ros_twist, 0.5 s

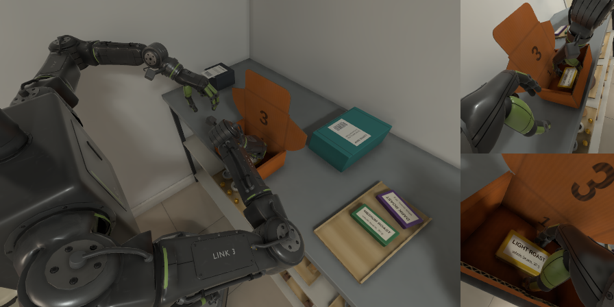R 487 1 839, -1 0 -100, 100 2 -1, 71, tips 15 4 125, 24 90 126, 6 90 126, -10 42 59, -22 40 54. L 439 198 975, 6 -25 -97, -70 68 -21, 57, tips 15 -11 125, 24 -83 126, 6 -83 125, -10 -40 66, -22 -40 59. Base. Camera 183 -376 1428, 34 56 -75, 81 -58 -7

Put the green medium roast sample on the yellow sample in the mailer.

right_twist: {linear: {x: -0.003, y: 0.000, z: 0.073}, angular: {x: 0.00, y: 0.00, z: 0.00}}
right_gripper: {position: 0.071}
right_thumb: {thumb_x: 0.000, thumb_y: 0.000, thumb_z: 0.000}
right_index: {index_x: 0.000, index_y: 0.000, index_z: 0.000}
right_middle: {middle_x: 0.000, middle_y: 0.000, middle_z: 0.000}
right_ring: {ring_x: 0.000, ring_y: -0.002, ring_z: 0.012}
right_little: {little_x: 0.001, little_y: -0.003, little_z: 0.006}
left_twist: {linear: {x: 0.000, y: 0.000, z: 0.000}, angular: {x: 0.00, y: 0.00, z: 0.00}}
left_gripper: {position: 0.057}
left_thumb: {thumb_x: 0.000, thumb_y: 0.000, thumb_z: 0.000}
left_index: {index_x: 0.000, index_y: 0.000, index_z: 0.000}
left_middle: {middle_x: 0.000, middle_y: 0.000, middle_z: 0.000}
left_ring: {ring_x: 0.000, ring_y: 0.000, ring_z: 0.000}
left_little: {little_x: 0.000, little_y: 0.000, little_z: 0.000}
cmd_vel: {linear: {x: 0.000, y: 0.000}, angular: {z: 0.000}}
